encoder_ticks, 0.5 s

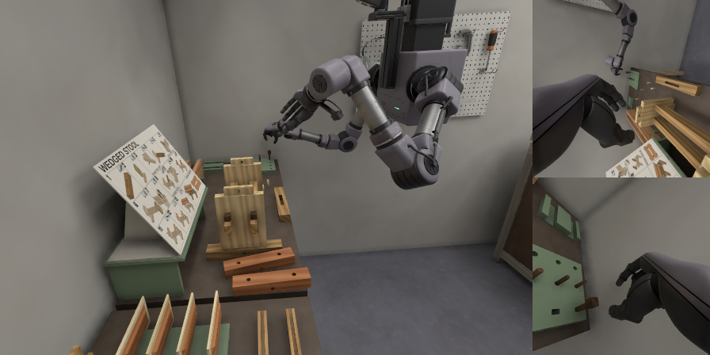R joints 16 11 94 -37 -72 30, 549 -471 950, 6 -49 -87, 78 -52 35, 23, tips 15 20 125, 23 72 125, 5 43 74, -11 40 66, -27 38 59. L joints 40 45 117 97 -94 -78, 525 277 1204, 67 -25 -70, 35 94 0, 46, tips 15 -16 124, 23 -77 125, 5 -77 125, -14 -78 122, -35 -78 109. Torso joints 624. Base. Camera 619 1123 1416, -2 -91 -40, -100 4 -5
2226,2172,3117,1621,1234,2392,23,15,20,125,23,72,125,5,43,74,-11,40,66,-27,38,59,2509,2556,3375,3156,978,1163,46,15,-16,124,23,-77,125,5,-77,125,-14,-78,122,-35,-78,109,624,0,0,2048

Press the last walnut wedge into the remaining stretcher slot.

2195,2136,3080,1544,1352,2218,23,15,20,125,22,73,126,5,43,74,-11,40,66,-27,38,59,2509,2556,3375,3156,978,1163,46,15,-16,124,23,-77,125,5,-78,125,-13,-78,122,-34,-77,110,624,0,0,2048
